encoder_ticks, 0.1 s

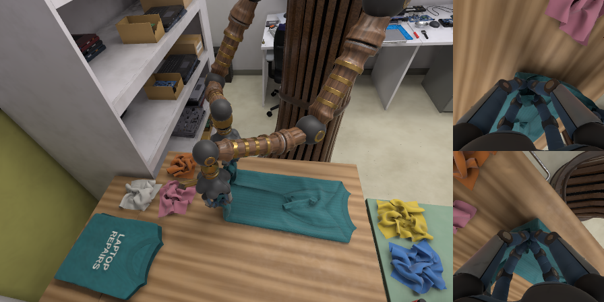R joints 45 30 -86 113 32 -112 -66, 529 -70 901, 0 0 -100, -48 88 0, 5, tips 0 -10 179, 11 5 180, -2 15 176, -15 -1 172. L joints -7 30 -17 81 9 -109 125, 712 32 902, 1 0 -100, 17 -98 0, 5, tips 0 10 179, 14 -3 180, -1 -15 175, -16 -1 179. Torso joints 473. Base. Camera 971 430 1699, -44 -51 -74, -66 74 -11
2563,2387,1074,3333,2412,775,1297,5,0,-10,179,11,5,180,-2,15,176,-15,-1,172,1970,2394,1851,2968,2150,806,3470,5,0,10,179,14,-3,180,-1,-15,175,-16,-1,179,473,0,0,2048

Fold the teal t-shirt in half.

2530,2426,1042,3343,2454,791,1377,0,0,11,165,-22,0,157,0,-8,161,-1,0,164,1997,2366,1852,3019,2144,778,3448,0,0,-11,166,-20,0,157,0,5,162,16,0,159,473,0,0,2048
